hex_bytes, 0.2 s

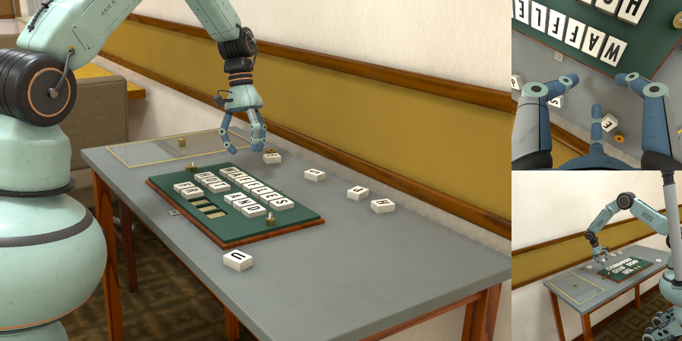R -16 423 1345, 12 95 -30, -36 32 88, 61, tips 0 -38 147, 33 19 147, -33 19 147. Base. Camera 498, 0 34 94, 100 0 0

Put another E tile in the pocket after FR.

5EC9617CC7F0852876922800800800800800800800800800800800800
